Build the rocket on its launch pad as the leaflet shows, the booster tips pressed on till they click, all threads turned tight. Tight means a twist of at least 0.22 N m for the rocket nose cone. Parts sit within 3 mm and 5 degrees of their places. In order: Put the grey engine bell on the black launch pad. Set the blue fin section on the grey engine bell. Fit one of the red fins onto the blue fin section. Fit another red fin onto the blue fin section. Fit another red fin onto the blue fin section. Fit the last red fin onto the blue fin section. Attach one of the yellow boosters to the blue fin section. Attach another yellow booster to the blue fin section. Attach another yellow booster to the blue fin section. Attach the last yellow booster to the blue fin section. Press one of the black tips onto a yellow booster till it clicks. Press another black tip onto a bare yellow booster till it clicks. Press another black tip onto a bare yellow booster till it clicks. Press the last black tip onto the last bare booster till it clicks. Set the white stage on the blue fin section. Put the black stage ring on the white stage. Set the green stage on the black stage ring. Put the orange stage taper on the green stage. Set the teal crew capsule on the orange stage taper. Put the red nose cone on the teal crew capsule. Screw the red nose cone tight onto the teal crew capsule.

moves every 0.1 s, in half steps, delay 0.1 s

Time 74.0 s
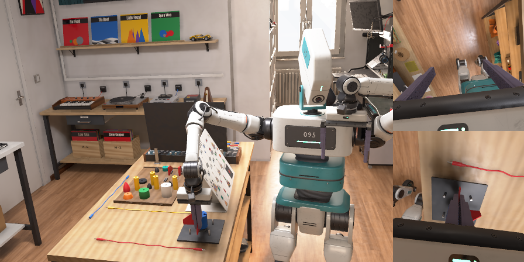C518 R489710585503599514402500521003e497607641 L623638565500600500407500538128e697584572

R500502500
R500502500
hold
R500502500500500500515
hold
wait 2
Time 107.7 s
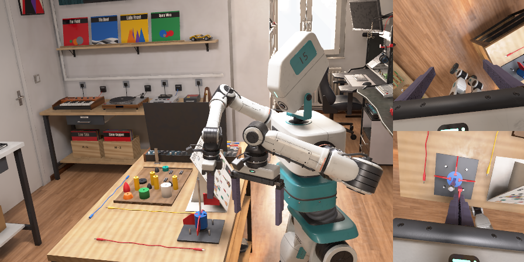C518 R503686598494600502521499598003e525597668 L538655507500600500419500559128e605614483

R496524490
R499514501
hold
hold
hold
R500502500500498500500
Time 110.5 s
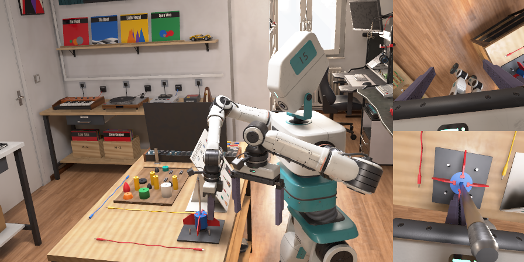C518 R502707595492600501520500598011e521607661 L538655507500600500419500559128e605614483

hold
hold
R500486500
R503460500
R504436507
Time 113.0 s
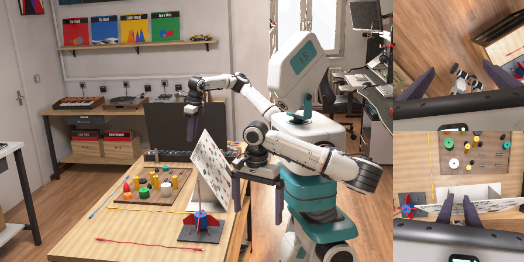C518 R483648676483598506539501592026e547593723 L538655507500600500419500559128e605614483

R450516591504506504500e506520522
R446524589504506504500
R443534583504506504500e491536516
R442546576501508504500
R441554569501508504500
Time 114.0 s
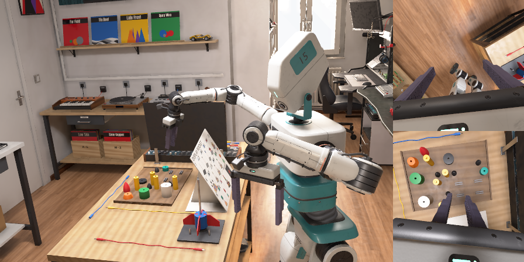C518 R453673717479597512549500587035e540610728 L538655507500600500419500559128e605614483

R443574541501506504500
R450564534503504506500
R462548526
R474530516501502504500
hold
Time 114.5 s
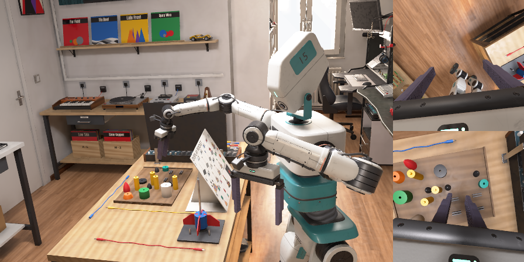C518 R441690727477596514553500585035e531619722 L538655507500600500419500559128e605614483

hold
R500498500500500500500
R500500500
hold
B504500505
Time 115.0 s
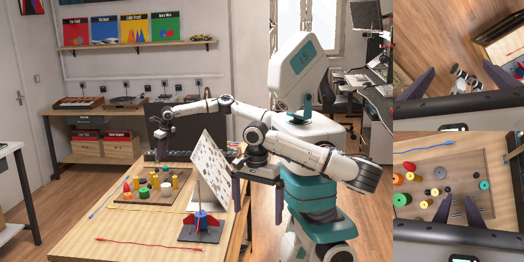C518 R440690727477596515553500585035e530620721 L538655507500600500419500559128e605614483

B517500519
R497500497 B531501536
R492504494 L495504497 B539502545
B536501541
B523500527
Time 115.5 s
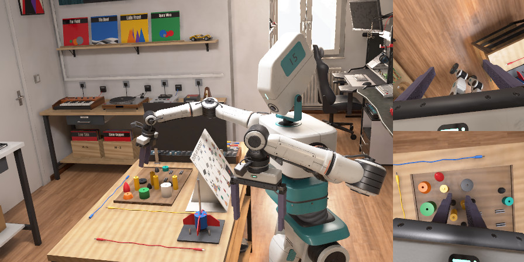C518 R415691704475596512543500590035e510620711 L537656496500600500413500550128e606614480

hold
R507498507 L504496504
hold
hold
hold
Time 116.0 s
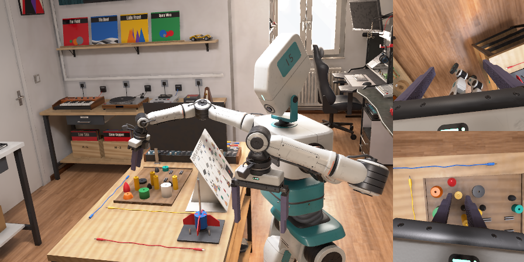C518 R410690699475596511541500591035e500620705 L538655494500600500412500548128e607614479

hold
hold
R507518499
R511538498
R507542502e504522513
R500534503e498526507
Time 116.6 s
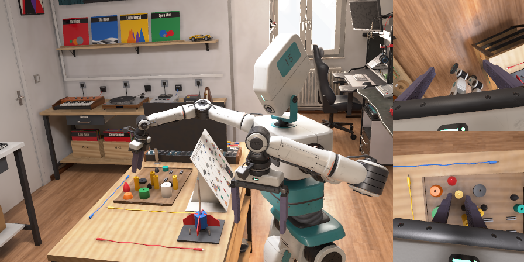C518 R411694698475596511541500591035e501621707 L538655494500600500412500548128e607614479

R499520501
hold
hold
R500500500
R500504500
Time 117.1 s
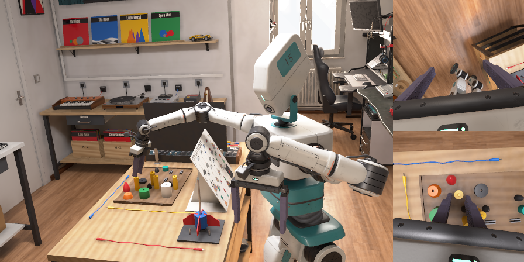C518 R411699698475596511541500591035e500625707 L538655494500600500412500548128e607614479

R496518501
R493532504
R490540504
R491538505
R493530504
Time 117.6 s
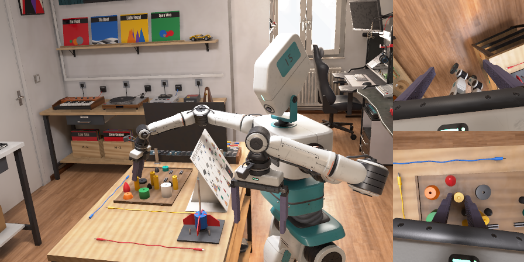C518 R409706699475596511541500591035e499628706 L538655494500600500412500548128e607614479

R494520503
R496510501
R497504500
hold
R500500500500500500465
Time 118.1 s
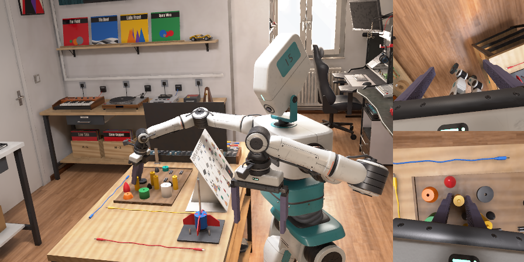C518 R408710700475596511541500591035e498631704 L538655494500600500412500548128e607614479

hold
hold
hold
hold
hold
R501482499
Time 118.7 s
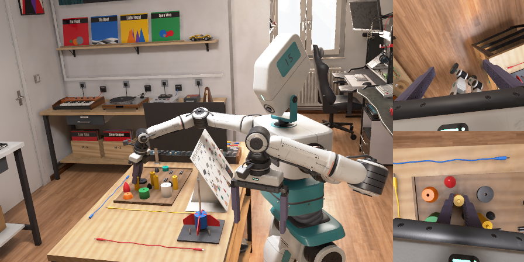C518 R408710700475596511541500591024e498631704 L538655494500600500412500548128e607614479

R503462500
R507438496
R516424488500498500500
R534424469500490500500
R552434453500482500500
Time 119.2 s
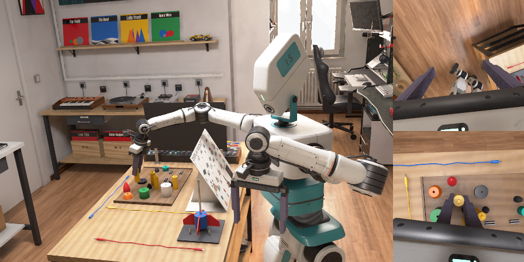C518 R411696698474596511539500592024e500625707 L538655494500600500412500548128e607614479

R563446438500476497500e535466536
R569454430500472497500e534470532
R573458426500470497500
R575460425499470499500
R573460426499470499500
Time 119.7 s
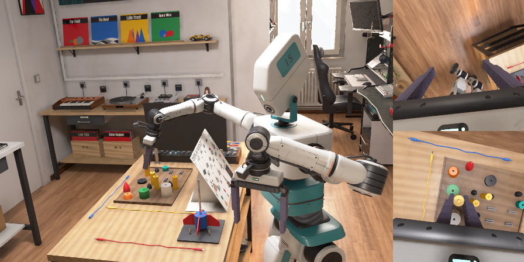C518 R429682680472596505516500599024e510616717 L538655494500600501412500548128e607614479

R573460426500470497500
R573460423500470497500
R575460425499470496500
R575460425497470497500e507476496
R575460425499470499500
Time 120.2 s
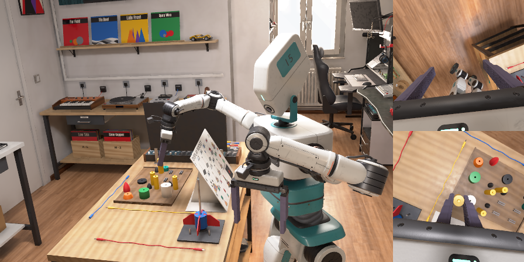C518 R449670660472596497488500599024e514613720 L538655494500600500412500548128e607614479

R573458423499470499500
R573460423500470497500
R575462425500470497500
R576468423499468499500e494468473
R578482422499466499500e493470471
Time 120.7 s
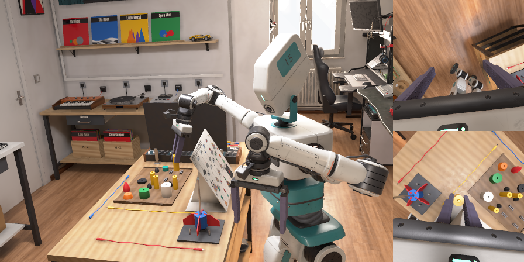C518 R469660639474596490461499592024e514606716 L538655494500600500412500548128e607614479

R579500421499464499500e489478467
R575524425499462499500e483488467
R569544430499462499500
R561566440499464499500
R554580446499466499500
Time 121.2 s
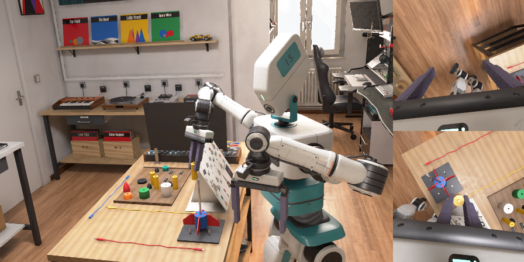C518 R489665619479596482432499573024e510600707 L538655494500600500412500548128e607614479

R546588453499468499500
R543594458499470499500e468524461
R539594462499472499500e470526460
R536588465497474500500e470530460
R525576477497482500500
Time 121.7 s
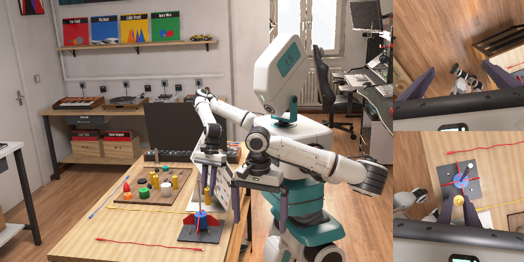C518 R501689607486596477414500551024e501606696 L538655494500600500412500548128e607614479

R513558488500490500500
R506532495500496500500
hold
hold
hold
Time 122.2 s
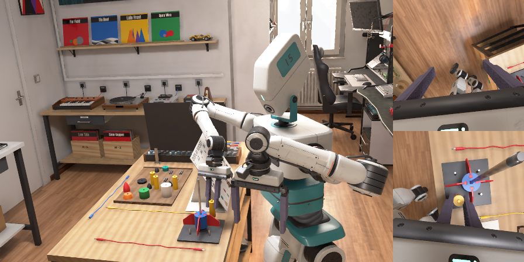C518 R504700605488596475411500545024e497611691 L538655494500600500412500548128e607614479

hold
R499504499
R496510498
R496514498
R499516499
R500516500
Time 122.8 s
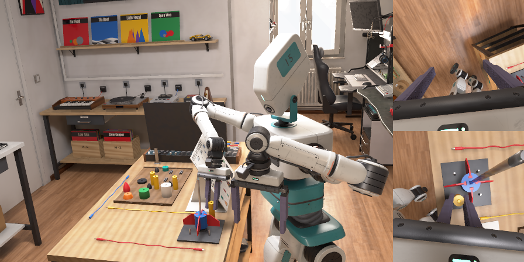C518 R503701604488596475411500545024e496612690 L538655494500600500412500548128e607614479

R500518500
R500524500
R500530500
R500528500
R500518500
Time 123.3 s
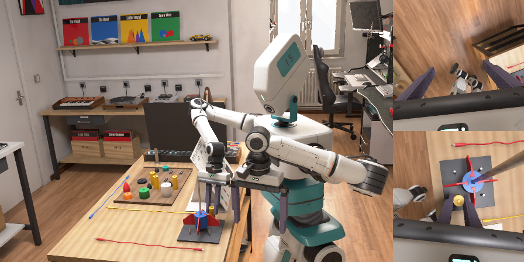C518 R504708604488596475411500545024e494616689 L538655494500600500412500548128e607614479

R500508500e499500499
Re500496500
hold
hold
R499504501500500500510
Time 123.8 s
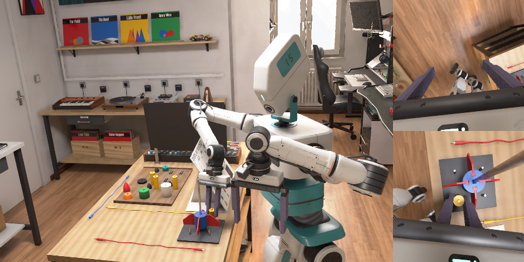C518 R504710604488596475411500545024e494616688 L538655494500600500412500548128e607614479

hold
hold
R500504500
R501496501
R504472507
R504446513500502500500
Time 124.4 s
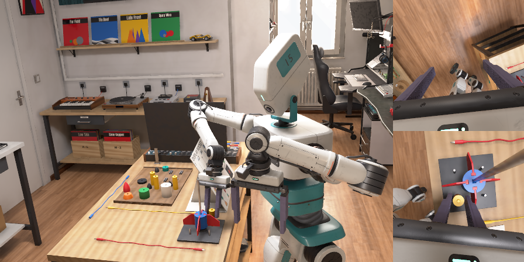C518 R504710604488596475411500545034e494617688 L538655494500600500412500548128e607614479

R495426518500508500500
R483414520500514500500e531456537
R464408519500524500500e532456536
R449406519500530500500e528464528
R444408518500534500500e526468523
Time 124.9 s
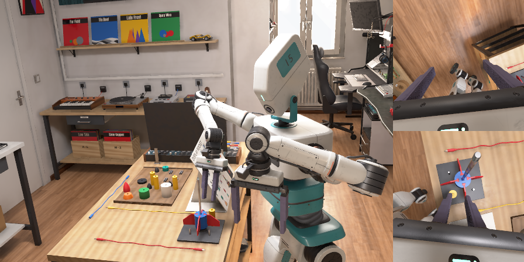C518 R500690609485596476416500554034e501607698 L538655494500600501412500548128e607614479

R442410520499534501500e525470515
R441412524500534503500
R440418529501536501500
R440434538500538500500
R441450548500538503500
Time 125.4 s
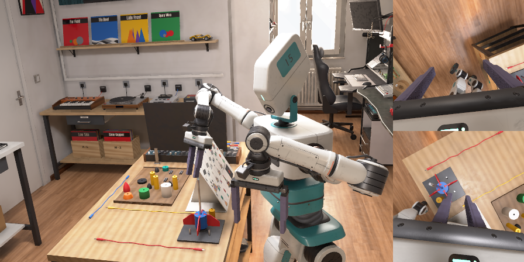C518 R484665615477596482438500579034e507600702 L538655494500600500412500548128e607614479

R443468559500538503500
R445484568500538503500
R446502578500536503500e518510535
R447518585501536501500e518516538
R451532589501536501500e515528540
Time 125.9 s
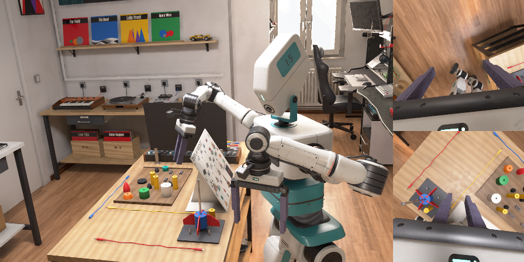C518 R469658632471595490469500595034e512601710 L538655494500600501412500548128e607614479

R453540591501536501500e516532542
R454542592501534501500
R457542593500534503500
R457542593501534501500
R455542594501534501500
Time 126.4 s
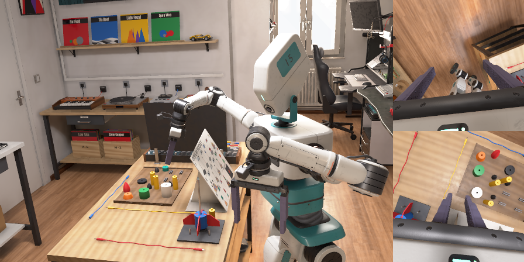C518 R456668657469595500503501600034e516610721 L538655494500600501412500548128e607614479

R455542594503534503500
R455544591503534503500e510522518
R455542591501534501500e506524513
R457540593501534501500e504530513
R457542593501534501500
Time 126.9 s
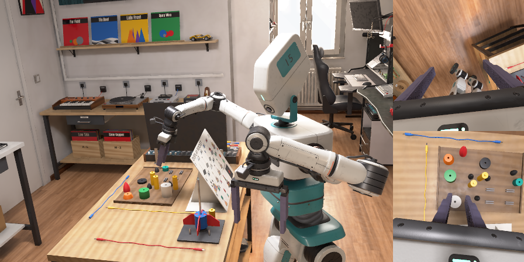C518 R444680683470595511534500594034e519618727 L538655494500600501412500548128e607614479

R458544591501532504503
R460548584503530503500
R462552574501528501500
R472552549501518501500
R485546525
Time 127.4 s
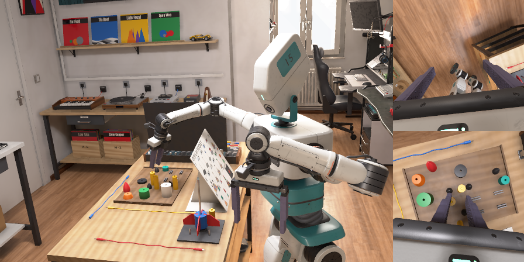C518 R433693707474594520561500579037e517624727 L538655494500600500412500548128e607614479

R494526508
R499508501
hold
hold
R494518500
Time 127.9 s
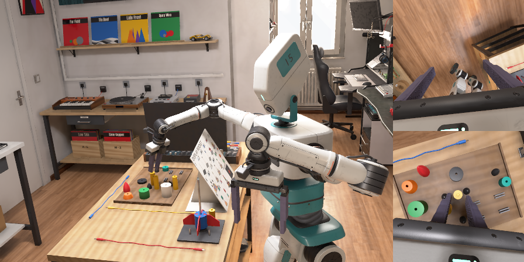C518 R431699710474594522563500578037e516625727 L538655494500600500412500548128e607614479

R490534504
R488540505500502500500
R490536504
R493530504
R494522505
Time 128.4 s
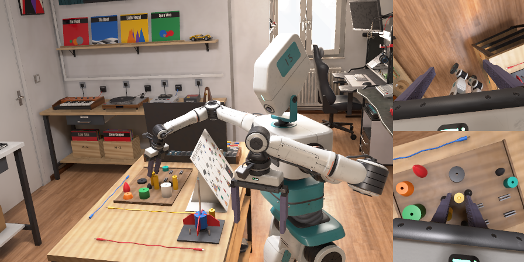C518 R428707711474594522563500577037e514627725 L538655494500600500412500548128e607614479

hold
hold
R500500500
R500500500500500500463
hold
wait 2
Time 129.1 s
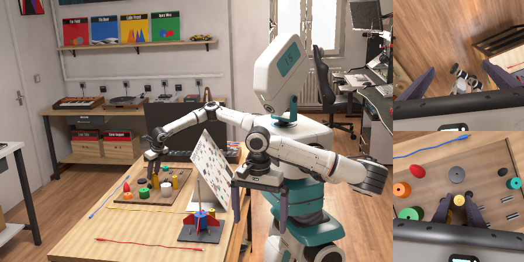C518 R428710712474594522563500577037e513628724 L538655494500600500412500548128e607614479

hold
hold
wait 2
R501484499
R503464497
R506440495
